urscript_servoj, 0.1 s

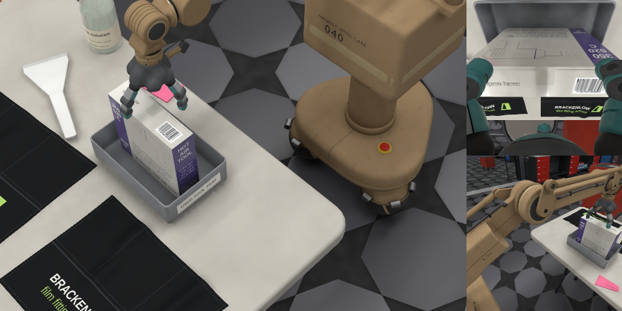R joints 4 65 90 0 85 -64, 816 -50 1005, 9 0 -100, 50 86 5, 123, tips 0 -72 120, 62 36 120, -62 36 120. Torso joints 74. Camera 1443 954 2348, -38 -45 -81, -72 69 -4
servoj([0.0656, 1.1356, 1.5732, 0.0049, 1.4757, -1.1107])
rq_move(19)
set_thumb([0.000, -0.072, 0.120])
set_index([0.062, 0.036, 0.120])
set_middle([-0.062, 0.036, 0.120])
set_torso([0.074])

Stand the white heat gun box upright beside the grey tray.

servoj([0.0655, 1.1470, 1.5961, 0.0055, 1.4851, -1.1106])
rq_move(18)
set_index([0.063, 0.036, 0.120])
set_middle([-0.063, 0.036, 0.120])
